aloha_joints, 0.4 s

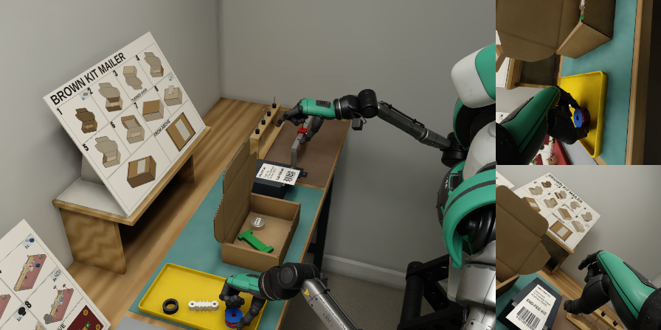R joints 5 41 2 130 32 -50 15, 521 -237 206, 57 13 -81, 79 20 58, 47, tips 15 4 125, 15 89 125, 6 44 74, -10 40 66, -22 39 60. L joints 10 55 -27 120 21 -57 1, 477 267 20, 30 40 -87, -80 60 1, 19, tips 15 -23 125, 15 -70 125, 6 -44 74, -10 -40 66, -22 -39 60. Torso joints 304. Base. Camera 205 873 871, 31 -77 -56, -93 -38 1
[0.173, 0.958, -0.465, 2.095, 0.359, -0.998, 0.009, 0.20, 0.015, -0.023, 0.125, 0.015, -0.070, 0.125, 0.006, -0.044, 0.074, -0.010, -0.040, 0.066, -0.022, -0.039, 0.060, 0.080, 0.709, 0.036, 2.262, 0.561, -0.869, 0.259, 0.49, 0.015, 0.004, 0.125, 0.015, 0.089, 0.125, 0.006, 0.044, 0.074, -0.010, 0.040, 0.066, -0.022, 0.039, 0.060, 0.304, 0.000, 0.000, 0.000]

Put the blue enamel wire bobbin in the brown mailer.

[0.173, 0.959, -0.464, 2.095, 0.360, -0.998, 0.009, 0.01, 0.018, -0.058, 0.111, 0.020, -0.036, 0.111, 0.006, -0.044, 0.069, -0.010, -0.040, 0.061, -0.020, -0.039, 0.055, 0.080, 0.709, 0.036, 2.262, 0.561, -0.869, 0.259, 0.49, 0.015, 0.004, 0.125, 0.015, 0.089, 0.125, 0.006, 0.044, 0.075, -0.010, 0.041, 0.066, -0.021, 0.039, 0.060, 0.304, 0.000, 0.000, 0.000]
